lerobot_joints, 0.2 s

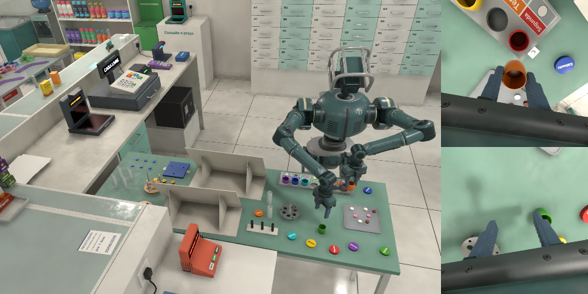R joints 101 25 -115 74 -74 74 -77, 553 -159 79, -1 0 -100, 86 51 -1, 58. L joints 108 16 -111 108 -79 69 -75, 374 12 95, 1 0 -100, -30 95 0, 37. Torso joints 425. Base. Camera 1723 -477 1335, -80 -10 -60, -9 99 -6
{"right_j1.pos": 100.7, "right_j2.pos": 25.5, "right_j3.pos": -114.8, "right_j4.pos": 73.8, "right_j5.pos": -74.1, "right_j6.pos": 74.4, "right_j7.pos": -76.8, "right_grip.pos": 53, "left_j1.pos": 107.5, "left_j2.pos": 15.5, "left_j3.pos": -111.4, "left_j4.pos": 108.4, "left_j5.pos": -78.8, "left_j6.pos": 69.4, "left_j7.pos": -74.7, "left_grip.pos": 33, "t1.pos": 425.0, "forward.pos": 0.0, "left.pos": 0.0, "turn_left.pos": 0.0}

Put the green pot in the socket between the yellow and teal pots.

{"right_j1.pos": 97.1, "right_j2.pos": 18.7, "right_j3.pos": -113.4, "right_j4.pos": 57.3, "right_j5.pos": -72.8, "right_j6.pos": 76.4, "right_j7.pos": -85.5, "right_grip.pos": 53, "left_j1.pos": 108.0, "left_j2.pos": 8.5, "left_j3.pos": -111.6, "left_j4.pos": 108.4, "left_j5.pos": -78.1, "left_j6.pos": 66.9, "left_j7.pos": -59.3, "left_grip.pos": 28, "t1.pos": 423.9, "forward.pos": 0.1, "left.pos": -0.2, "turn_left.pos": 0.0}
